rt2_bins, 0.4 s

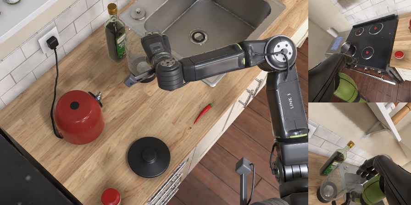R 413 -605 298, 1 -38 -93, 24 -90 37, 41, tips 15 19 124, 21 75 126, 4 75 125, -12 76 122, -27 78 109. L 358 -50 446, 0 0 -100, -100 0 0, 96, tips 15 12 123, 21 -106 124, 4 -106 125, -13 -107 122, -28 -104 102. Camera 458 67 1287, -4 -45 -89, -100 7 1

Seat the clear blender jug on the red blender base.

0 145 88 97 114 116 76 146 128 128 128 128 128 128 128 128 128 128 128 128 128 128 128 128 128 128 128 128 128 0 128 128 128 128 128 128 128 128 128 128 128 128 128 128 128
